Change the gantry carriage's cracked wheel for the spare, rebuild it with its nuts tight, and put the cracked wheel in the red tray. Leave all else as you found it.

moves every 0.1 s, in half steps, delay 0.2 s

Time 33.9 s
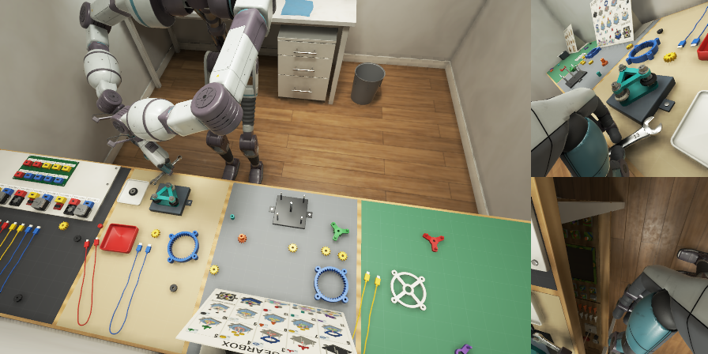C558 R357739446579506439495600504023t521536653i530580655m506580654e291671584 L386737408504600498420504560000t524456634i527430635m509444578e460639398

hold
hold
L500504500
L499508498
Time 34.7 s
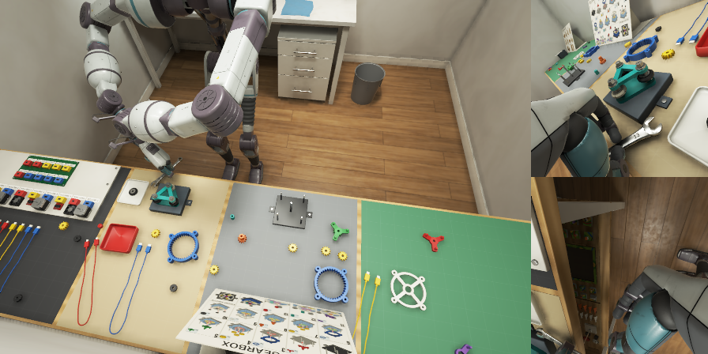C558 R357739446579506439495600504023t521536653i530580655m506580654e291671584 L386739408503600498420504560000t524456634i527430636m509444578e460641398

L502512499
L500512500
L500512500
L500512500
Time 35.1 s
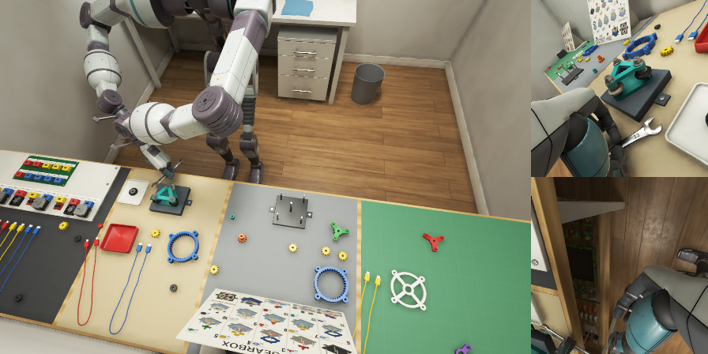C558 R357739446579506439495600504023t521536653i530580655m506580654e291671584 L386741408503600498420504560000t524456634i527430636m509444578e460643398

L500500500t501494497i501505499m500500501
L500498500t501495498i501503500m500501503
Lm500501505
hold
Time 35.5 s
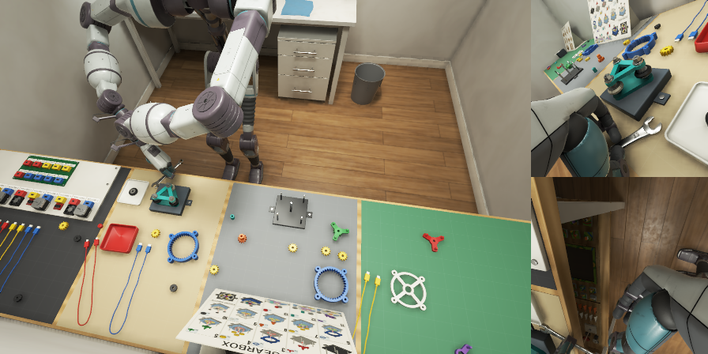C558 R357739446579506439495600504023t521536653i530580655m506580654e291671584 L386742408503600497420504560000t524456633i527429636m509444579e460643399

Lm500501503
hold
L502502499t500497499i500502499m500500501
Lt500499500i500501500m500499499
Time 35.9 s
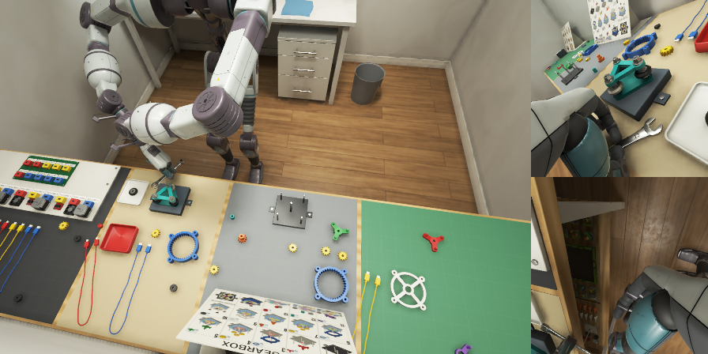C558 R357739446579506439495600504023t521536653i530580655m506580654e291671584 L386742408503600498420504560000t524456633i528429636m509445584e460643399

Lt500501500i500499500
hold
Lt500501499i500498500
Lt500502500i500497501
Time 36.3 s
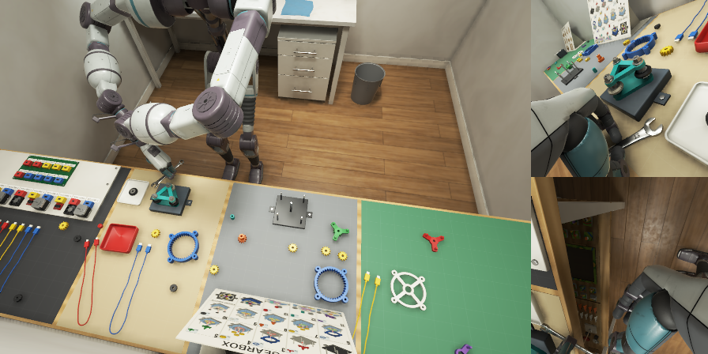C558 R357739446579506439495600504023t521536653i530580655m506580654e291671584 L386742408503600498420504560000t524457634i528429636m509445583e460643399

Lt500505500i499494501
L500500500t500507500i498489500m500501504
Lt500504500i498489500m500501506
Li498492499m500500507
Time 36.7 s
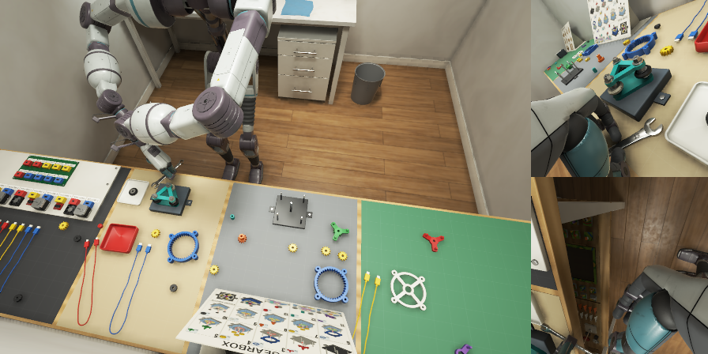C558 R357739446579506439495600504023t521536653i530580655m506580654e291671584 L386742408503600498420504560005t524461633i527426636m509445583e460643399

Lm500500505
Li500501500m500500503
Li500504500
Lm500500501
